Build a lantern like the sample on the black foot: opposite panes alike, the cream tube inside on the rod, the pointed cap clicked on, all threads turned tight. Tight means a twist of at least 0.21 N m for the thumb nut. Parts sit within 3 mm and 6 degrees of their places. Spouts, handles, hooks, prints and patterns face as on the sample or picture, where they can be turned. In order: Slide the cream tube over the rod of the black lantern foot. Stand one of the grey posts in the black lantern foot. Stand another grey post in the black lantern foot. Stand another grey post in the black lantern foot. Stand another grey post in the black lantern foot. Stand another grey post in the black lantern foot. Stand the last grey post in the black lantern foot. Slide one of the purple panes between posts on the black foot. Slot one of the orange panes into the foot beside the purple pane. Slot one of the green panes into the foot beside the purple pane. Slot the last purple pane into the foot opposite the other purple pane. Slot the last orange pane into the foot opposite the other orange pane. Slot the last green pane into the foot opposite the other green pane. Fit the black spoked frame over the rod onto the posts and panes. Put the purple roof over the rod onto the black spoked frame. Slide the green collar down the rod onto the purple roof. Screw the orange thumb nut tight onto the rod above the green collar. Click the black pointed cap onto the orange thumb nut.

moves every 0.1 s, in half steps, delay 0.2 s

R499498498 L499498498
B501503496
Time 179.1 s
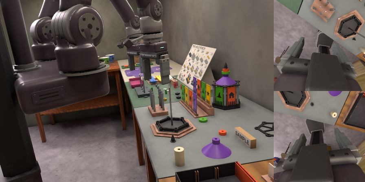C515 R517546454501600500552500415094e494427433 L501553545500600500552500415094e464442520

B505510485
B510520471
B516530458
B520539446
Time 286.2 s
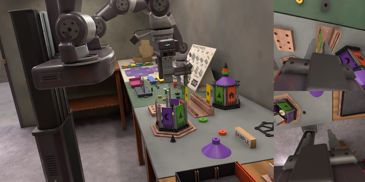C515 R524543442500600500515500401052e486428448 L561592579500600500599500512027e525476568

hold
hold
L499498498
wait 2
L499498498500500500474
hold
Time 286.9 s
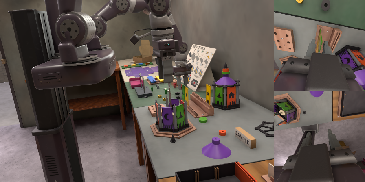C515 R524543442500600500515500401052e486428448 L561592579501600500599499512027e525476568

hold
hold
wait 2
L497472500
L492448493500502500500
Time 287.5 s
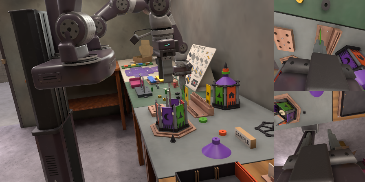C515 R524543442500600500515500401052e486428448 L561592579500600500599500512002e525476568

L477456470500514500500
L461478444500528500500
L453492430500536500500
L451496427500538500500
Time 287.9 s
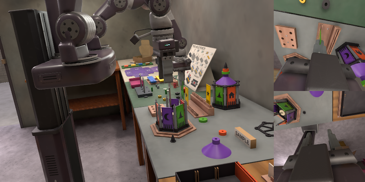C515 R524543443500600500515500401052e486428448 L558585574501600500600499505002e522467564

L448496426498538501500
L448496426498538501500
L448496426498538501500
L448496426500536500500
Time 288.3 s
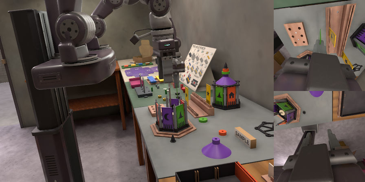C515 R524543442500600500515500401052e486428448 L548584559501600500597499477002e520462554

L448496426500538500500
L448498426498538501500
L448498426498536501500
L449498428498536501500
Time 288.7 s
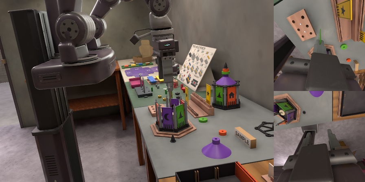C515 R524543442500600500515500401052e486428448 L537583543501600501587500451002e517459542

Re498500501 L449496428498538501500e487492437
L450496430500536500500e478496439
Re501502502 L461500434500530500500e467502447
L476504440500524500500
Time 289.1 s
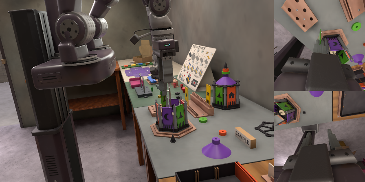C515 R524543442500600500515500401052e485428448 L526583527500600500570500429002e514457529

L496508452
L511514466498504501500
L512508480
L505502494
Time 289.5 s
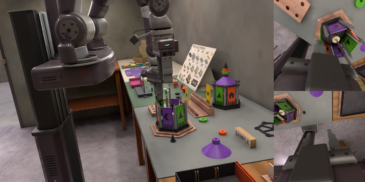C515 R524543442500600500515500401052e486428448 L523584515501600500560500420002e511460521

hold
hold
hold
hold
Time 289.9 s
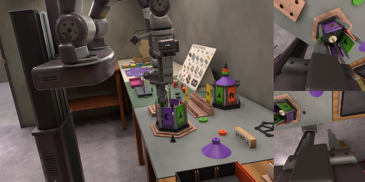C515 R524543442500600500515500401052e486428448 L525585514500600500560500420002e511460521

L498500501
L498502501
L498506501
L498508501
